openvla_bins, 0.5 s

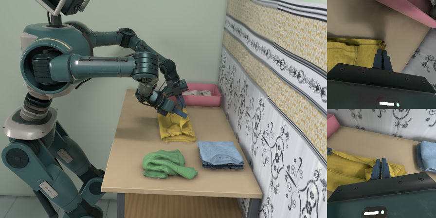R 86 26 1492, 79 45 43, 41 15 -90, 4. L 95 -16 1717, 36 87 34, 93 -35 -9, 3. Base. Camera 646, 6 -93 -37

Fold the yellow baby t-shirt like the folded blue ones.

100 142 132 128 135 110 15 121 130 128 128 134 112 0 128 128 128
